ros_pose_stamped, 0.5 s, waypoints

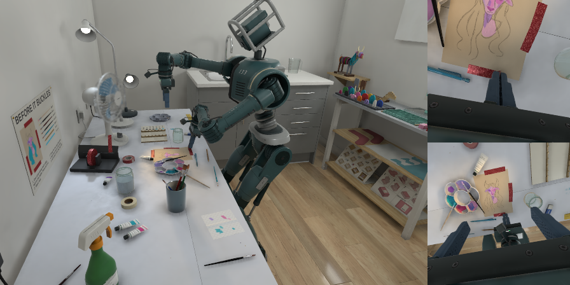R 478 -52 287, 0 0 -100, 0 -100 0, 110. L 353 -57 31, 27 1 -96, -2 -100 -1, 1. Base. Camera 580 1309 685, -23 -88 -42, -97 24 3
right_pose: {position: {x: 0.4779, y: -0.0521, z: 0.2870}, orientation: {x: -1.000, y: 0.000, z: 0.000, w: 0.000}}
right_gripper: {position: 0.1100}
left_pose: {position: {x: 0.3528, y: -0.0565, z: 0.0311}, orientation: {x: -0.990, y: 0.009, z: -0.138, w: 0.004}}
left_gripper: {position: 0.0014}
base: {forward: 0.0000, left: 0.0000, turn_left: 0.000}

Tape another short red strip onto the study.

right_pose: {position: {x: 0.4779, y: -0.0522, z: 0.2868}, orientation: {x: -1.000, y: 0.000, z: 0.000, w: 0.000}}
left_pose: {position: {x: 0.3528, y: -0.0565, z: 0.0311}, orientation: {x: -0.990, y: 0.010, z: -0.139, w: 0.003}}
left_gripper: {position: 0.0204}
base: {forward: -0.0001, left: 0.0000, turn_left: 0.000}
